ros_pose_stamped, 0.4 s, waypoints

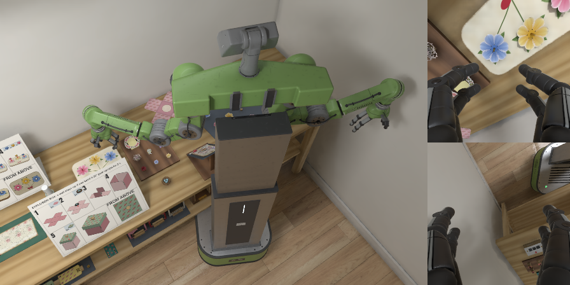R 79 -608 253, 0 -1 -100, 0 100 -1, 126, tips 18 -74 147, 18 74 147, -18 74 147, -18 -74 147. L 223 623 93, 5 1 -100, 22 97 2, 58, tips 18 37 146, 18 -37 146, -18 -37 146, -18 37 147. Base. Camera -792 218 1602, 54 -7 -84, -12 -99 0
right_pose: {position: {x: 0.0787, y: -0.6083, z: 0.2532}, orientation: {x: 0.000, y: 1.000, z: -0.003, w: 0.000}}
right_gripper: {position: 0.1261}
right_thumb: {thumb_x: 0.0184, thumb_y: -0.0738, thumb_z: 0.1467}
right_index: {index_x: 0.0184, index_y: 0.0737, index_z: 0.1467}
right_middle: {middle_x: -0.0184, middle_y: 0.0737, middle_z: 0.1467}
right_ring: {ring_x: -0.0184, ring_y: -0.0737, ring_z: 0.1467}
left_pose: {position: {x: 0.2226, y: 0.6232, z: 0.0927}, orientation: {x: 0.112, y: 0.993, z: 0.006, w: 0.026}}
left_gripper: {position: 0.0578}
left_thumb: {thumb_x: 0.0185, thumb_y: 0.0367, thumb_z: 0.1463}
left_index: {index_x: 0.0184, index_y: -0.0371, index_z: 0.1464}
left_middle: {middle_x: -0.0184, middle_y: -0.0368, middle_z: 0.1460}
left_ring: {ring_x: -0.0184, ring_y: 0.0369, ring_z: 0.1468}
base: {forward: 0.0000, left: 0.0000, turn_left: 0.000}

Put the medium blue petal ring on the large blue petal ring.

right_pose: {position: {x: 0.0788, y: -0.6087, z: 0.2529}, orientation: {x: 0.000, y: 1.000, z: -0.003, w: 0.001}}
right_middle: {middle_x: -0.0184, middle_y: 0.0736, middle_z: 0.1467}
left_pose: {position: {x: 0.3217, y: 0.5038, z: 0.0991}, orientation: {x: 0.114, y: 0.993, z: 0.000, w: 0.020}}
left_thumb: {thumb_x: 0.0185, thumb_y: 0.0371, thumb_z: 0.1463}
left_index: {index_x: 0.0184, index_y: -0.0373, index_z: 0.1464}
left_middle: {middle_x: -0.0184, middle_y: -0.0369, middle_z: 0.1470}
left_ring: {ring_x: -0.0184, ring_y: 0.0362, ring_z: 0.1468}
base: {forward: -0.0002, left: 0.0000, turn_left: 0.000}
